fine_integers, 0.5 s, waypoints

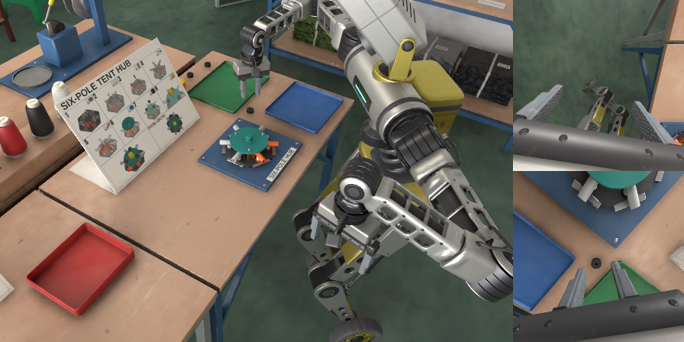R 325 -363 105, 0 1 -100, 98 20 0, 40. L 271 377 240, 0 0 -100, 60 -80 0, 110. Base. Camera 558 859 997, -15 -68 -71, -98 18 4
32458,-36254,10540,-19793,-24363,-95,3986,27086,37701,24029,29770,9977,-16,11000,0,0,0

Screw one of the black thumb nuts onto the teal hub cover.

31929,-39000,5837,-18066,-25713,-93,3986,27082,37725,24019,29779,9979,-15,11000,1,-3,-1
